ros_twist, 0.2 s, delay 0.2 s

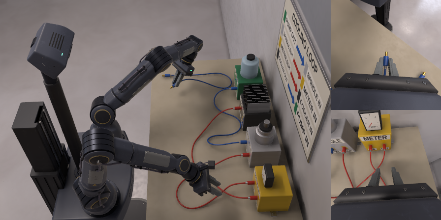R 527 -184 135, 64 1 -76, 2 -100 0, 32. L 383 477 82, -44 -31 -84, -57 82 0, 14. Base. Camera 405 -969 1386, -4 69 -72, 100 -1 -6

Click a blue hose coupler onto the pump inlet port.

right_twist: {linear: {x: 0.000, y: 0.000, z: 0.000}, angular: {x: 0.00, y: 0.00, z: 0.00}}
right_gripper: {position: 0.032}
left_twist: {linear: {x: 0.047, y: 0.005, z: 0.018}, angular: {x: 0.02, y: -0.13, z: 0.70}}
left_gripper: {position: 0.000}
cmd_vel: {linear: {x: 0.000, y: 0.000}, angular: {z: 0.00}}
